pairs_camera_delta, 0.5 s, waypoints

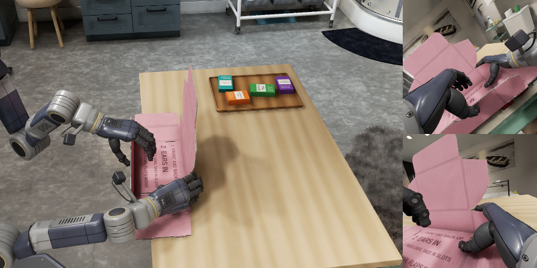R -57 131 1294, 17 -12 98, 91 -37 -20, 65, tips 16 8 125, 20 87 125, 3 88 125, -12 90 122, -27 79 111. L -168 66 1289, 38 75 54, -92 27 28, 53, tips 15 -12 125, 21 -80 125, 4 -80 125, -12 -81 122, -27 -83 109. Base. Camera 1783, 1 -79 -61

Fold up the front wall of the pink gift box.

R: position x=+0 y=+9 z=+10 rotation rx=-0.8 ry=-0.4 rz=+0.2 grip=+7 thumb thumb_x=-19 thumb_y=-8 thumb_z=-4 index index_x=+0 index_y=-2 index_z=+0 middle middle_x=+0 middle_y=+0 middle_z=+0 ring ring_x=+0 ring_y=+0 ring_z=+0 little little_x=+1 little_y=+0 little_z=+0 | L: position x=+42 y=+11 z=+14 rotation rx=+0.7 ry=-5.2 rz=+7.1 grip=-18 thumb thumb_x=+2 thumb_y=-9 thumb_z=+0 index index_x=+0 index_y=+0 index_z=+0 middle middle_x=+0 middle_y=+0 middle_z=+0 ring ring_x=+0 ring_y=+0 ring_z=+0 little little_x=+0 little_y=-1 little_z=+0 | base forward=+0 left=+0 turn_left=+0.0
